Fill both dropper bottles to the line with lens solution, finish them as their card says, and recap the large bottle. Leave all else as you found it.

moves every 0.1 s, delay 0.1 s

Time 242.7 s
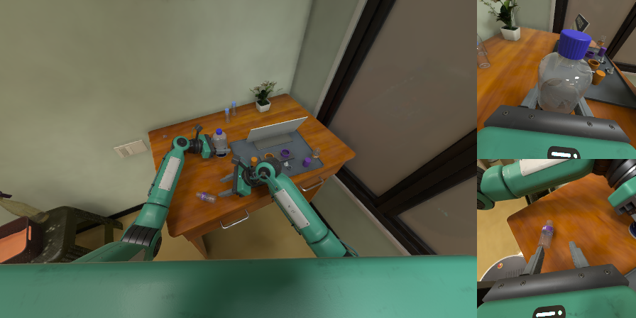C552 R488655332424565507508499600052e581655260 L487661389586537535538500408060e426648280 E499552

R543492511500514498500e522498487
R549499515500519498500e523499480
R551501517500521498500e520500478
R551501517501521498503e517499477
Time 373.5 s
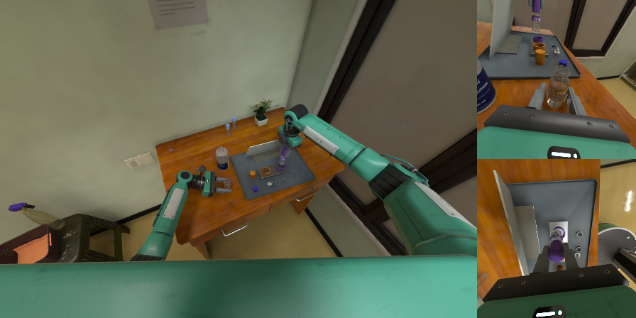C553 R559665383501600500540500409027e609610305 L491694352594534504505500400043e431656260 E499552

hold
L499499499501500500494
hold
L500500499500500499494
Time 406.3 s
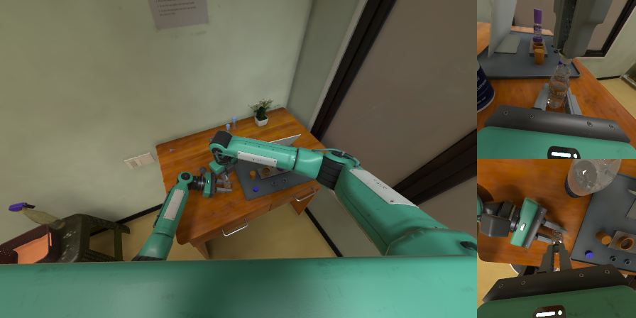C553 R488671353500600500576500565011e573611318 L491695351594534505505500400030e431656259 E499552

R501499500
hold
hold
hold
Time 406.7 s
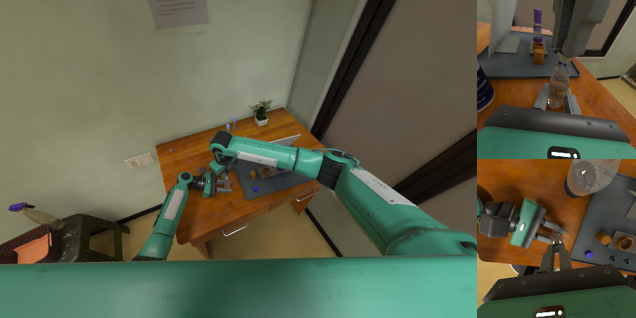C553 R488671354500600500576500565011e573610318 L491695351594534505505500400030e431656259 E499552

hold
hold
hold
R501499499500500500494
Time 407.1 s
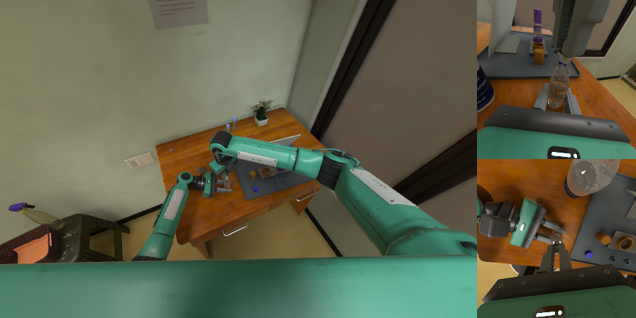C553 R488671354500600500576500565011e573610318 L491695351594534505505500400030e431656259 E499552

R501499499500500500494
R501499498500500500494
R502500498
R502502498
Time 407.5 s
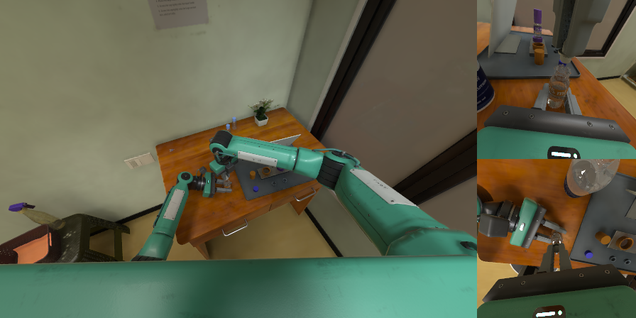C553 R488671354500600500576500565011e573610318 L491695351594534505505500400030e431656259 E499552

R501503499
R501505499
R501506499
R501506499
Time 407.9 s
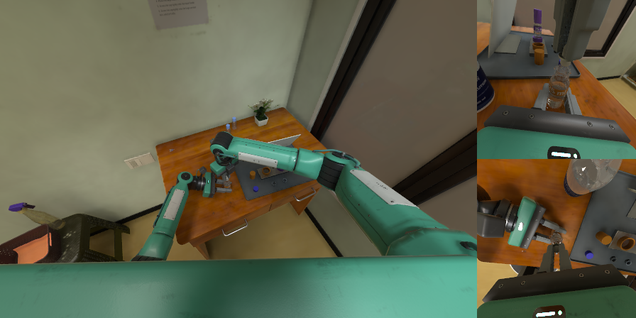C553 R488673353500600500576500565011e573611318 L491695351594534505505500400030e431656259 E499552

R500506499
R500504499
R500503499
hold
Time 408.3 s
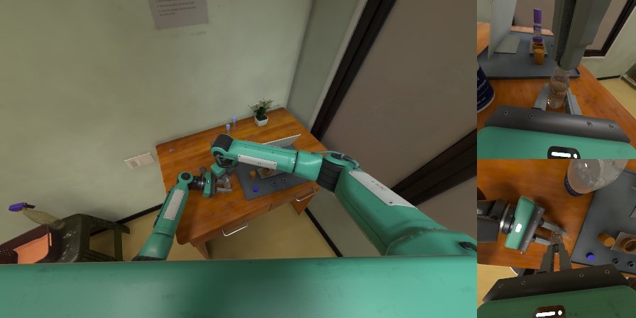C553 R488676353500600500576500565011e573612317 L491695351594534505505500400030e431656259 E499552

hold
hold
R501499499
R501500499
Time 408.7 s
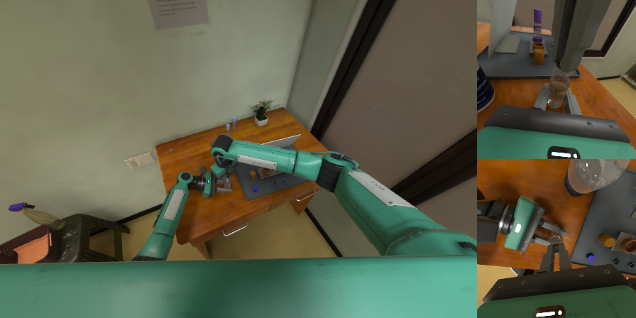C553 R488676353500600500576500565011e573612317 L491695351594534505505500400030e431656259 E499552

R501502499
R500504499
R500505499
R501508499
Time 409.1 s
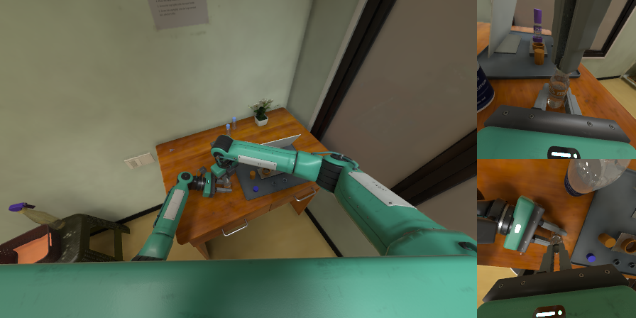C553 R488677354500600500576500565011e572613317 L491695352594534505505500400030e431656260 E499552

R501510499
R501513498
R501514498
R501516498500500500500
